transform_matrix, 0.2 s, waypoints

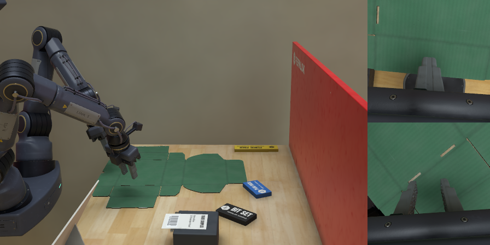R 468 -91 67, 13 36 -92, 79 -60 -12, 36. L 375 81 77, 32 -2 -95, -4 -100 1, 0. Base. Camera 665 -1451 649, 0 96 -29, 100 -1 -4
right matrix: 0.598 0.791 0.125 0.468 0.716 -0.599 0.359 -0.091 0.359 -0.125 -0.925 0.067; gripper: 0.036
left matrix: 0.948 -0.037 0.317 0.375 -0.032 -0.999 -0.021 0.081 0.318 0.009 -0.948 0.077; gripper: 0.000
base: 0.000 0.000 0.000

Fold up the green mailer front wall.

right matrix: 0.408 0.906 0.112 0.495 0.791 -0.411 0.453 -0.047 0.457 -0.096 -0.884 0.054
left matrix: 0.922 -0.046 0.386 0.352 -0.042 -0.999 -0.018 0.095 0.386 0.000 -0.923 0.063
